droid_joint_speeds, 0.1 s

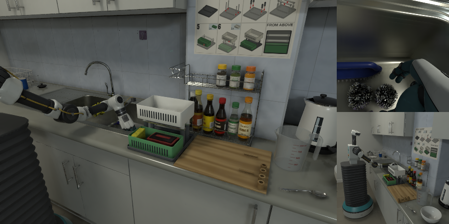R joints 47 8 42 -22 -87 129, 584 -411 748, 34 1 -94, -58 -79 -22, 64, tips 15 7 125, 24 86 125, 6 87 125, -10 40 65, -22 39 59. Torso joints 309. Base. Camera -429 -1067 1376, 86 35 -38, 37 -93 -1

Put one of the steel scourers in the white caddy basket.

[0.00, 0.00, 0.00, 0.00, 0.00, 0.00, 0.28, 0.000, 0.020, 0.000, 0.000, 0.000, 0.000, 0.000, 0.000, 0.000, 0.000, 0.000, 0.014, 0.000, 0.000, 0.000, 0.000, 0.000, 0.000, 0.00]
